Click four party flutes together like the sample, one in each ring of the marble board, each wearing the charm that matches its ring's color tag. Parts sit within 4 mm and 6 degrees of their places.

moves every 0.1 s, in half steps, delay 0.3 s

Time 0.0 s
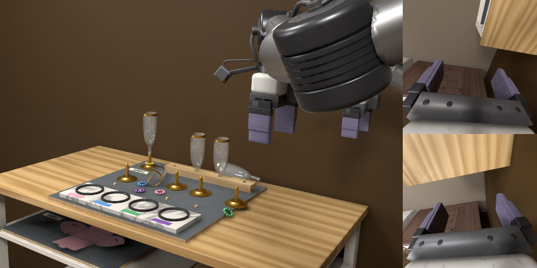C513 R601568544500600500554500584094e675550525 L535551458500600500554500584094e535509376

hold
R501500498
R502500493501500502500e508498506
R505502475503502503500e522496510
R511506455506506507500e539496511
R518508428508508512500e551496510
R521510410511510516500e553504496
R524510401511510516500
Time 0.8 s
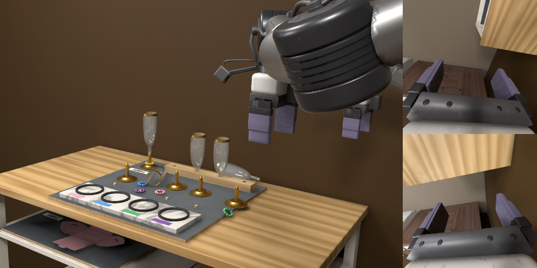C513 R601568542499600501555500584094e677550526 L535551458500600500554500584094e535509376

R499498502500500500500
R499498498 L501500502
hold
hold
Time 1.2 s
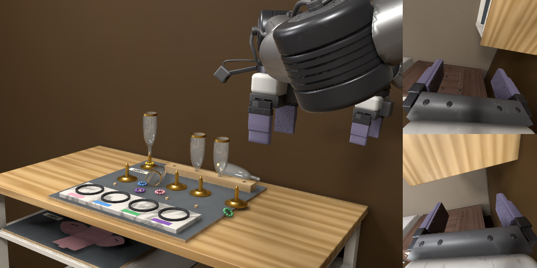C513 R603569533494600504557500582094e683549527 L535551458500600500554500584094e535509376

R500500500
R499500498
R500504485501500504500
R503510461505502509500e512520463
R506516431508504514500e521534431
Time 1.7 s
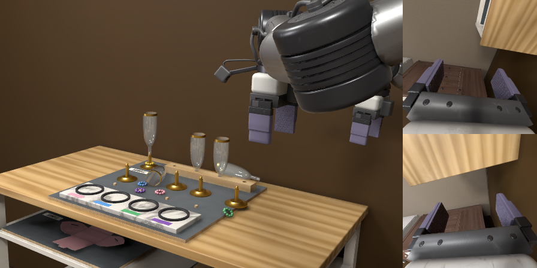C513 R603569533494600505557500582094e683550527 L535551458500600500554500584094e535509377

R511512411510508518500e528542406
R515504410510512520500e533538396
R517494424508514520500e535530402
R515490445505512517500e529518422
